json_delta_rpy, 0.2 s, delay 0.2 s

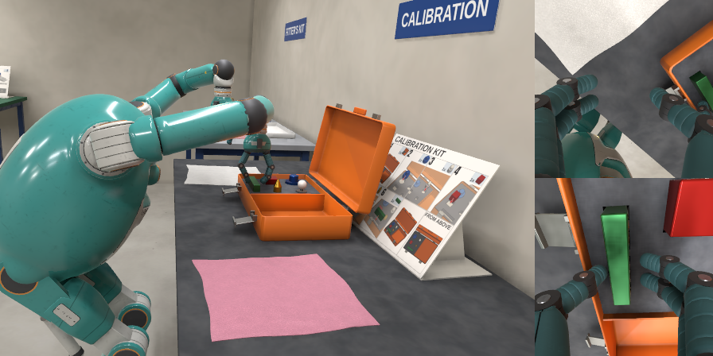R 481 101 81, -1 -13 -99, 100 0 -1, 33, tips 0 -26 146, 12 24 147, -12 25 147. L 381 268 181, 0 -1 -100, 74 -68 1, 53, tips 0 36 145, 12 -34 147, -12 -34 146. Base. Camera 216 -1236 441, 21 94 -25, 98 -20 7

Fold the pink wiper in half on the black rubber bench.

{"right": {"position": {"x": 0.3, "y": 0.9, "z": 25.1}, "grip": 0.27}, "left": {"grip": 0.43}}
